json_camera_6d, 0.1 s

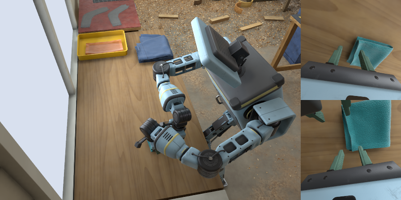R 121 218 1318, -16 68 72, -33 -72 61, 42. L 32 254 1285, 17 60 78, -32 -71 62, 50. Base. Camera 1198, 0 -66 -75
{"right": {"position": [0.121, 0.218, 1.318], "rotation": [-0.932, 0.140, -0.336, -0.328, -0.719, 0.613], "gripper": 0.042}, "left": {"position": [0.032, 0.254, 1.285], "rotation": [-0.930, 0.361, -0.070, -0.324, -0.715, 0.620], "gripper": 0.050}, "base": [0.000, 0.000, 0.000]}

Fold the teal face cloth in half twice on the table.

{"right": {"position": [0.124, 0.223, 1.324], "rotation": [-0.926, 0.147, -0.348, -0.326, -0.775, 0.541], "gripper": 0.040}, "left": {"position": [0.032, 0.254, 1.285], "rotation": [-0.930, 0.361, -0.070, -0.324, -0.715, 0.620], "gripper": 0.050}, "base": [0.000, 0.000, 0.000]}
